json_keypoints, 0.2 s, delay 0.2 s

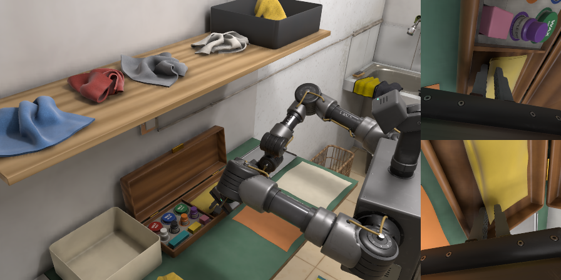R 601 -210 27, 53 -12 -84, 82 -18 55, 13. L 644 -5 27, 53 -12 -84, 82 -18 54, 13. Base. Camera 81 1042 1060, 42 -75 -52, -87 -49 0
{"right": {"points": [536.9, -195.8, 127.0, 587.3, -206.7, 17.4, 614.7, -212.6, 35.7]}, "left": {"points": [580.5, 9.4, 127.9, 657.8, -7.9, 36.2, 630.3, -2.0, 18.0]}, "base": [0.0, 0.0, 0.000]}

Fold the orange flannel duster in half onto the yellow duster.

{"right": {"points": [533.9, -194.5, 131.3, 584.4, -205.6, 21.7, 611.8, -211.5, 40.1]}, "left": {"points": [577.5, 10.3, 132.1, 654.9, -7.0, 40.5, 627.4, -1.1, 22.3]}, "base": [-0.1, 0.0, 0.000]}
